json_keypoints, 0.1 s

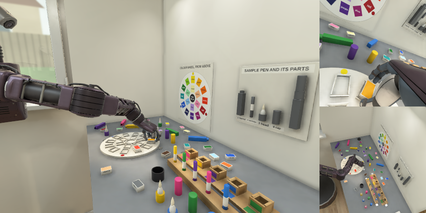R 598 -258 33, 16 14 -98, 72 -69 2, 41, tips 13 12 105, 20 66 106, 5 66 105, -9 33 55, -18 32 50. Base. Camera 168 -892 349, 60 78 -19, 79 -61 -1
{"arm": {"points": [579.0, -274.7, 150.6, 575.7, -236.6, 32.8, 620.0, -278.9, 33.8], "thumb": [12.6, 12.2, 104.7], "index": [20.3, 66.0, 105.6], "middle": [5.4, 66.1, 105.4], "ring": [-8.6, 33.3, 55.1], "little": [-17.9, 32.5, 49.6]}, "base": [0.0, 0.0, 0.000]}

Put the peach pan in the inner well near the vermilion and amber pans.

{"arm": {"points": [568.4, -279.1, 170.7, 565.1, -242.8, 53.0, 607.5, -279.7, 53.9], "thumb": [12.3, 14.5, 104.7], "index": [20.3, 63.6, 105.6], "middle": [5.5, 63.6, 105.4], "ring": [-8.8, 33.4, 55.9], "little": [-17.4, 32.5, 50.4]}}
